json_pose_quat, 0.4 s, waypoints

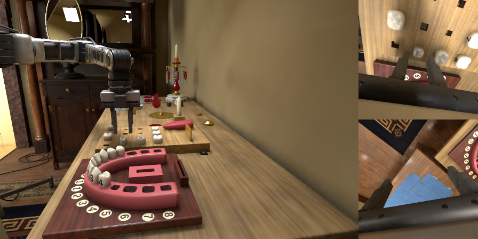R 395 -81 287, 0 0 -100, 0 100 0, 110. L 315 408 82, 1 0 -100, 79 62 0, 35. Base. Camera 779 -109 298, -44 86 -26, 89 46 1
{"right": {"position": [0.395, -0.081, 0.287], "rotation": [0.000, 0.000, -1.000, 0.000], "gripper": 0.110}, "left": {"position": [0.315, 0.408, 0.082], "rotation": [0.003, 0.438, 0.899, 0.001], "gripper": 0.035}, "base": [0.000, 0.000, 0.000]}

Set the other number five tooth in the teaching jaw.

{"left": {"position": [0.316, 0.407, 0.046], "rotation": [0.002, 0.440, 0.898, 0.001]}}
